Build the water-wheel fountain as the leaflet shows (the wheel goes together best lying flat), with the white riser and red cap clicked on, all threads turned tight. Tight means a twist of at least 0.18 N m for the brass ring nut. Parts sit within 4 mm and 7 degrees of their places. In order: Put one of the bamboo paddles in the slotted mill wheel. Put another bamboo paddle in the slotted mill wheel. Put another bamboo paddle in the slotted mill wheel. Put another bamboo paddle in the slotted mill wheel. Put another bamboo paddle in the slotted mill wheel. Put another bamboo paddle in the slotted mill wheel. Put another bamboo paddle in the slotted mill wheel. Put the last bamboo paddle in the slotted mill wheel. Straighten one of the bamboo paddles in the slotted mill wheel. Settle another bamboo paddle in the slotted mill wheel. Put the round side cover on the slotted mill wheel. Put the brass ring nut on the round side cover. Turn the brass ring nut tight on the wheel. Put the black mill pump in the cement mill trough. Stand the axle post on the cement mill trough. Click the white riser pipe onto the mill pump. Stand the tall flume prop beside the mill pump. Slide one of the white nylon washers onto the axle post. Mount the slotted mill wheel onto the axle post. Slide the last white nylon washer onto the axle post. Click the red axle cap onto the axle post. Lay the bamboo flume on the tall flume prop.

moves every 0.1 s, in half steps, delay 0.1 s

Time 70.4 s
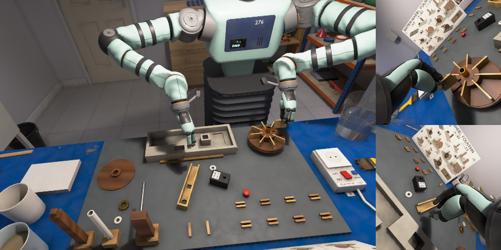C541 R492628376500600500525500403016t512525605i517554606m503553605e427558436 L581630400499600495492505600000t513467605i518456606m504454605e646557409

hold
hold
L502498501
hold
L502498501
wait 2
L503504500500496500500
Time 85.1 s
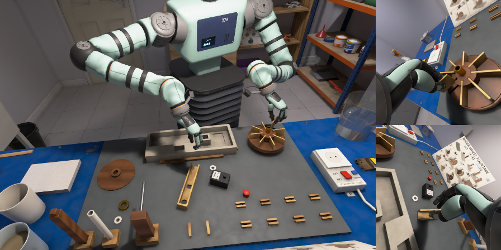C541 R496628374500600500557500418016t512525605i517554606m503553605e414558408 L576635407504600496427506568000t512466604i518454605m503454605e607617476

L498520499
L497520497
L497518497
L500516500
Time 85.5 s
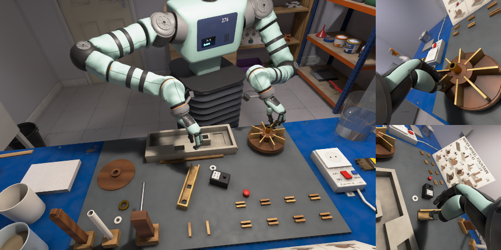C541 R496628374500600500557500418016t512525605i517554606m503553605e414558408 L576640407504600496427506568000t512466604i518454605m503454605e608616476

L502516501
L500514503e510492498
L502508504
hold
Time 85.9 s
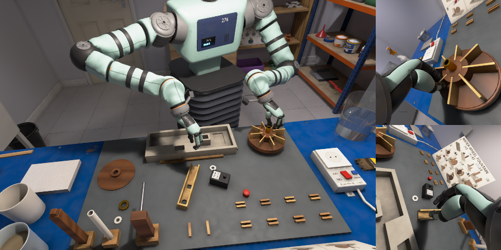C541 R496628374500600500557500418016t512525605i517554606m503553605e414558408 L575644406504600496427506568000t512466604i518454605m503454605e609615476

hold
L502500501t500492497i500505498m500503499
Lt500497499i500502499m500501499
L500498503t500501500i500499500m500499500
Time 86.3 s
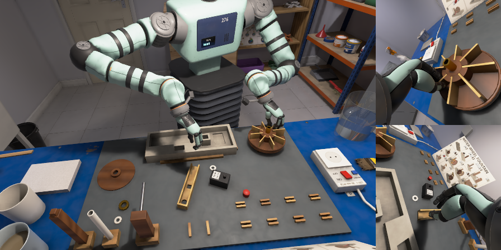C541 R496628374500600500557500418016t512525605i517554606m503553605e414558408 L575644406504600495427506568000t512466604i518454605m503454605e610615476

L500494503t500501500i500498500m500498500
L500482503t500502500i500498500m500498500
L500468503t500502500i500498500m500497500
L502456501500504500500t500506500i500495500m500494500
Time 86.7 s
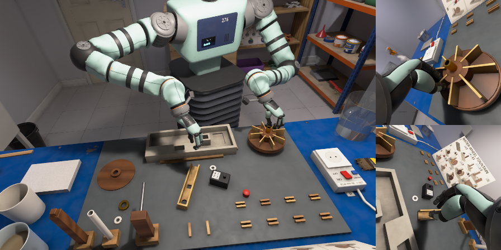C541 R496628374500600500557500418016t512525605i517554606m503553605e414558408 L576643406503600496427506568004t512468605i518452605m503452605e609615476

L504452498500514500500i500495500m500495500
L510468488503542500500
L518488476507570498500t501502500
L521494471508582499500
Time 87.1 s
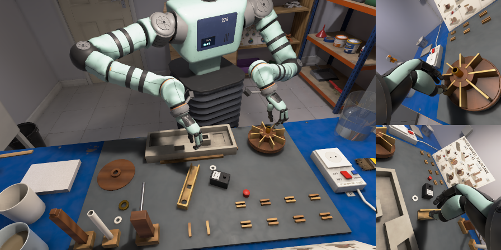C541 R495628374500600500557500418016t512525605i517554606m503553605e414558408 L576635405503600496438505578014t512474605i518447605m503447605e614611474

L520496472507578501500
L514500483503556500500
L506506492502532501500
L504506498
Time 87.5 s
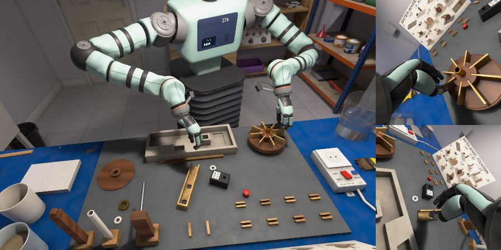C541 R496628374500600500557500418016t512525605i517554606m503553605e414558408 L580635399504600500487501599015t513474605i518447605m503446605e628597475

L502502501
L500500503500500500500
hold
hold
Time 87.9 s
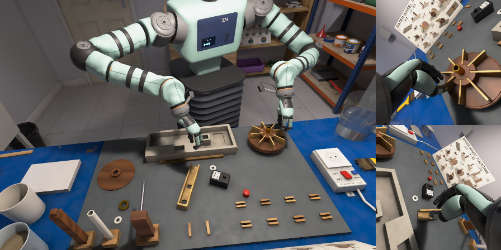C541 R496628374500600500557500418016t512525605i517554606m503553605e414558408 L580636399503600500492500600015t513474605i518447605m503446605e629597476

L500506500500502497500
L498516499499504494500
L500520500499502494500
L502518501
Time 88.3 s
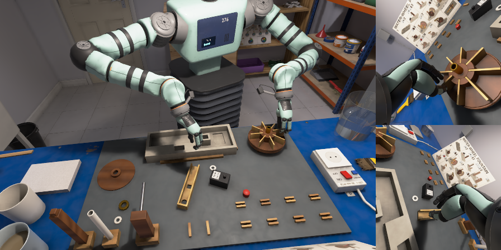C541 R496628374500600500557500418016t512525605i517554606m503553605e414558408 L580639398506600500494500600015t513474605i518447605m503446605e628598476

L500510503
hold
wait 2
Lt500495500i500505500m500504500
hold
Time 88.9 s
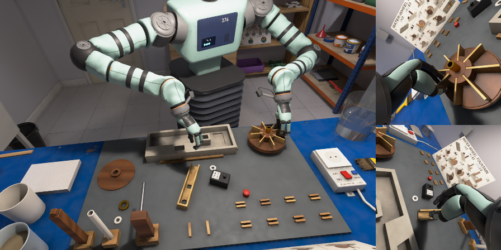C541 R496628374500600500557500418016t512525605i517554606m503553605e414558408 L580641398507600500494500600015t513474605i518447605m503446605e627599476

Lt500495500i500505500m500504500
Lt500495500i500506500m500504500
Lt500495500i500505500m500504500
Lt500498500i500506500m500504501
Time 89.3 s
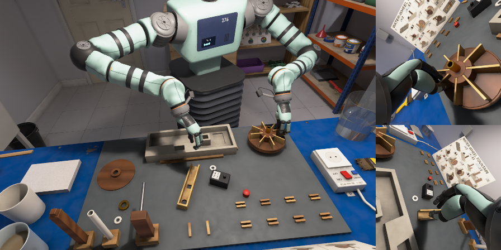C541 R496628374500600500557500418016t512525605i517554606m503553605e414558408 L580641398507600500494500600006t513470605i518452606m503451605e627599476

Lt500500499i500502499m500505500
L502498501500502500500t500497499i500503499m500501500
Lt500491498i499504499m501500499
Lt501487496i499507498m501501499
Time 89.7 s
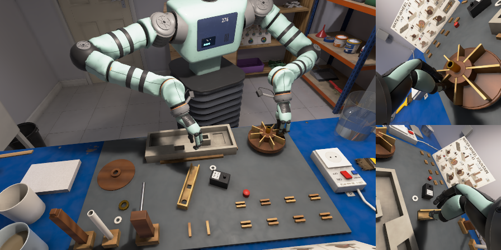C541 R496628374500600500557500418016t512525605i517554606m503553605e414558408 L580641398507600500494500600001t513470605i518455606m503455606e628599476

L500496503497500503500t501486495i499509496m501503498
L502494504495502506500m500503498
L505492504492504506500
L503492503494504508500t501488496
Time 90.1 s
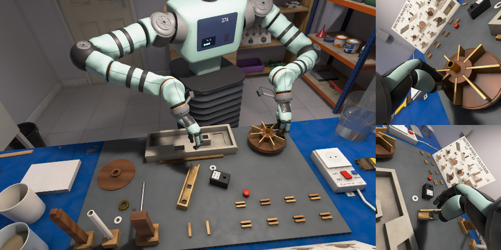C541 R496628374500600500557500418016t512525605i517554606m503553605e414558408 L580641398505600499495502600000t513467605i518455606m504454605e628599477

L502494504494504508500
L502496504
hold
hold
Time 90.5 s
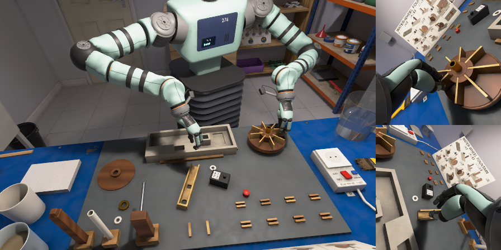C541 R496628374500600500557500418016t512525605i517554606m503553605e414558408 L581640398500600494497506600000t513467605i518455606m503454605e630599480

L499500502
L496504502
L497506503
L500508503
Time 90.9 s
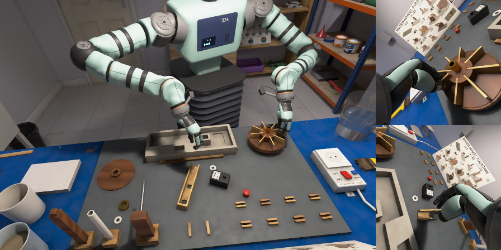C541 R496628374500600500557500418016t512525605i517554606m503553605e414558408 L580641398500600494497506600000t513467605i518455606m503454605e630599480

hold
hold
hold
L500506503
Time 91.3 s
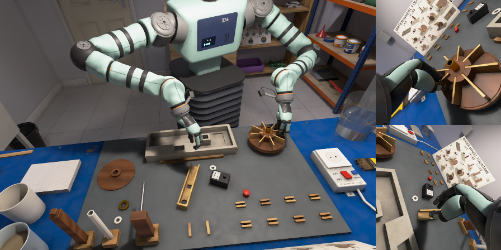C541 R496628374500600500557500418016t512525605i517554606m503553605e414558408 L580642398500600494497506600000t513467605i518455606m503454605e629600480

L500514503
hold
L502502501
L502500501
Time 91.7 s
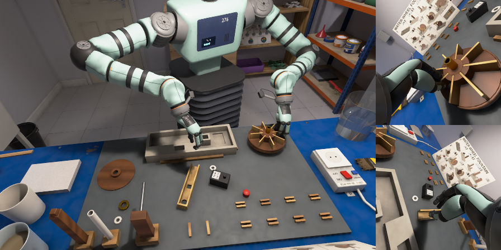C541 R496628374500600500557500418016t512525605i517554606m503553605e414558408 L580644398500600494497506600000t513467605i518455606m503454605e629601481

hold
Lt502491497i499507498m500502499
Lt501497499i500502499m500501500
L500498503t500501500i500499500m500499500
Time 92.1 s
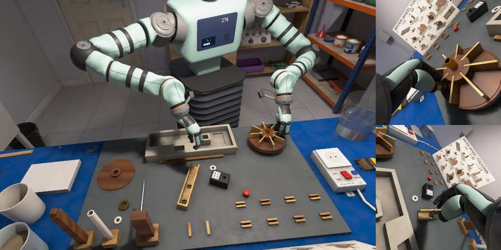C541 R496628374500600500557500418016t512525605i517554606m503553605e414558408 L580644398500600494497506600000t513467605i518455606m503454605e629601481

Lt500501500i500499500
L502494501t500502500i500498500m500498500
L502484501t500502500i500498500m500497500e507488495
L500474503t500506499i500494499m500494500
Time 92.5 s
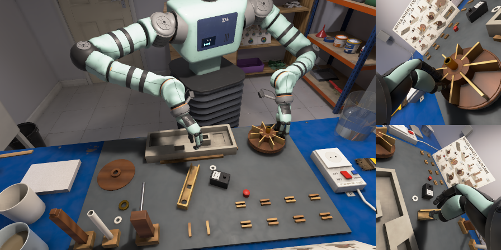C541 R496628374500600500557500418016t512525605i517554606m503553605e414558408 L580644398500600494497506600003t513469605i518453606m503453605e629601481

L500458503i500493499m500494500
L500446503t500504500i500495500
L500454503
L502468501
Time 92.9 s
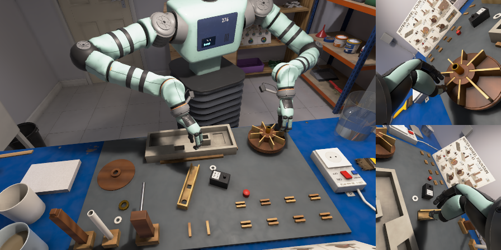C541 R496628374500600500557500418016t512525605i517554606m503553605e414558408 L580636399500600494497506600015t513474604i518447605m503447605e631597479

L500482503
hold
hold
hold
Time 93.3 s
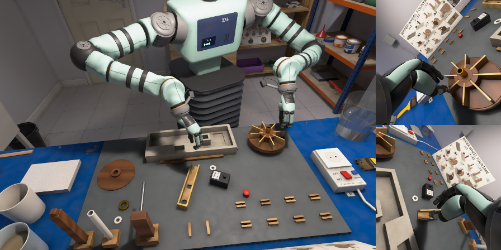C541 R496628374500600500557500418016t512525605i517554606m503553605e414558408 L580632399500600494497506600016t513475605i518446606m503446605e632595478

R484500500500504500500t500495500i500505500m500505500 L509490505
R464504499500510500500t500490500i500510500m500511500 L518480510
R434510498500520500500t500485500i500515500m500515500 L533466517
R409514495500528500500t500486500i500513500m500513500 L548454524
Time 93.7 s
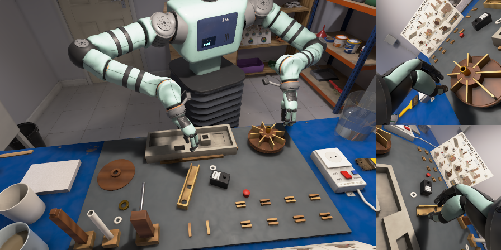C541 R492629374500600500554500416025t512520605i517558606m503558605e412557410 L582630399500600494497506600016t513475605i518446606m503446605e633594479

R393516492499532502500 L552448528
R385520491499534502500 L551448526
R382522489500534500500 L540460520
R382520489500534500500 L524476512
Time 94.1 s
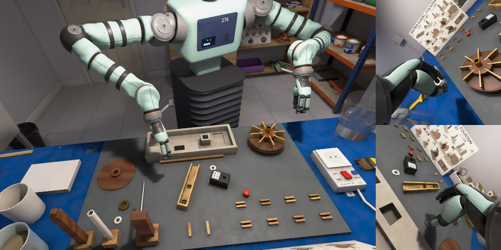C541 R466634372501600500530500405051t512507605i517571606m503571605e405548420 L594619405500600494498506600016t513475605i518446606m503446605e641585487

R382520489499536502500 L511490506
R384520490500536503500 L503496503
R384520490502534501500 L502496501500502500500
R385520491499534502500
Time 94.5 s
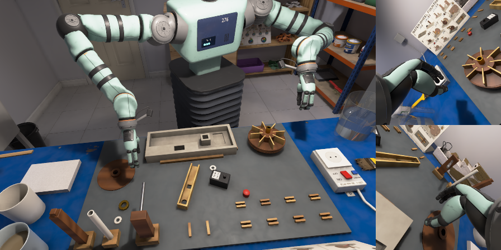C541 R440639369500600500503500400052t512507605i517571606m503571605e402542426 L596617406500600494498506600016t513475605i518446606m503446605e643582489

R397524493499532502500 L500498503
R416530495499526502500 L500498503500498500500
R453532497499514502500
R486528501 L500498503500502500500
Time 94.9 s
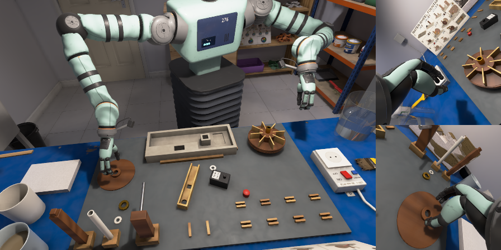C541 R419646367500600500482500402052t512507605i517571606m503571605e401542428 L596617406500600494498506600016t513475605i518446606m503446605e643582489

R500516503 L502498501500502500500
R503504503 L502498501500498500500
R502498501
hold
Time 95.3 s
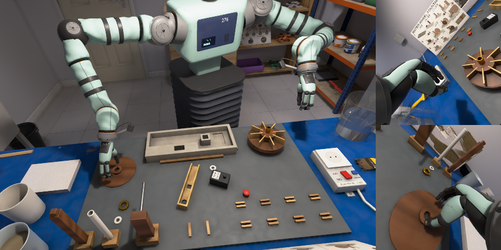C541 R419650367500600500482500402052t512507605i517571606m503571605e401545427 L596617406500600494498506600016t513475605i518446606m503446605e643582489

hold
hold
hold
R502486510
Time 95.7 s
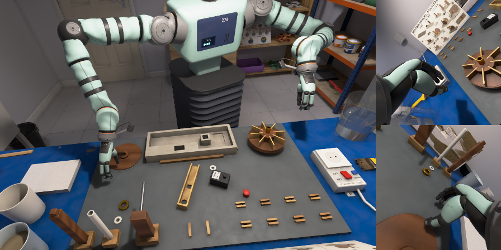C541 R419650366500600500482500402052t512507605i517571606m503571605e401546427 L596617406500600494498506600016t513475605i518446606m503446605e643582489

R502478517
R501480521
R501490521
R501506514
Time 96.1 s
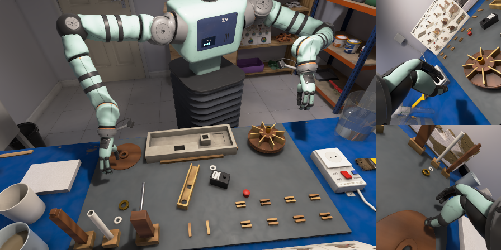C541 R419647370500600500482500402052t512507605i517571606m503571605e401542428 L596617406500600494498506600016t513475605i518446606m503446605e643582489

R499516507
R500512503
hold
R500498503
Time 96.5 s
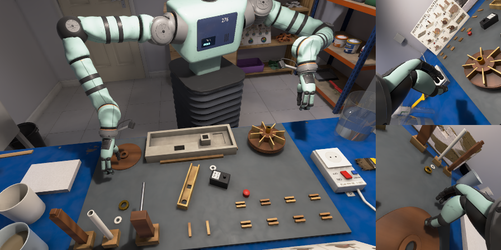C541 R419650371500600500482500402052t512507605i517571606m503571605e401544428 L596617406500600494498506600016t513475605i518446606m503446605e643582489

hold
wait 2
R503488513500496500500 L500488503
R504478527500488500500 L500478503
R505470553500478500500 L502474504
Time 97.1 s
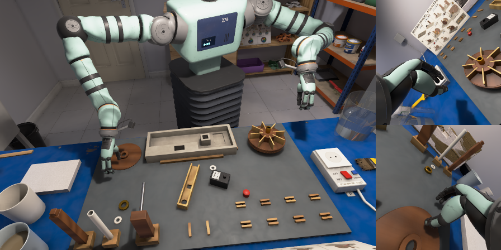C541 R419649372500600500483500401052t512507605i517571606m503571605e401543428 L596616406500600494498506600016t513475605i518446606m503446605e643582489

R507472576500470500500 L502476504
R507488576500472500500 L502484504
R509508562501478498500 L500492503
R505520535501488498500
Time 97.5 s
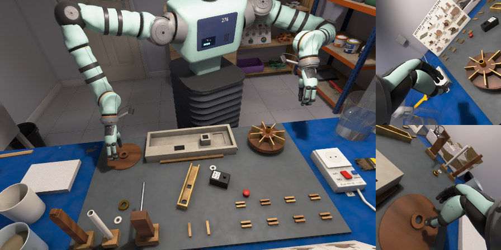C541 R420645385500600499502499400052t512507605i517571606m503571605e402534432 L596612406500600494498506600016t513475605i518446606m503446605e644579489

R500524513 L500498500500502500500
R500514503
R500504503 L500498503500498500500
hold
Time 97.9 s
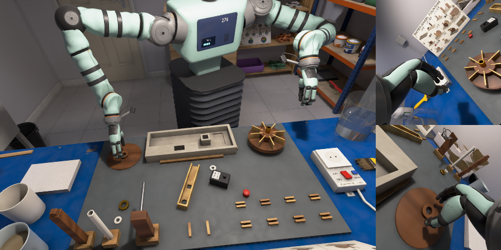C541 R421649389500600500507500400052t512507605i517571606m503571605e401537431 L596612406500600494498506600016t513475605i518446606m503446605e644579488

hold
hold
hold
R500510500
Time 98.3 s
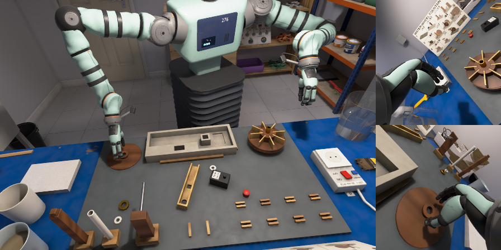C541 R421650389500600500507500400052t512507605i517571606m503571605e401537431 L596612406500600494497506600016t513475605i518446606m503446605e644579488

R500522500
R500524503500498500500
R500520503
R502512504
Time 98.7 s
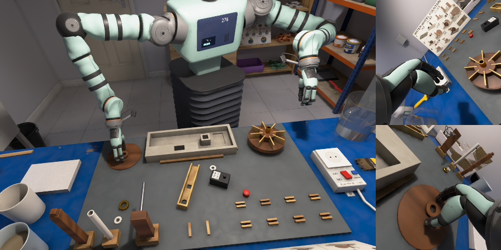C541 R421654389500600500508500400052t512507605i517571606m503571605e400541430 L596612406500600495497505600016t513475605i518446606m503446605e644579488

R500502503
Rt501501500
hold
Rt501502500i501498500m500497501
R500502503500502500500t501504500i500496500m500495500
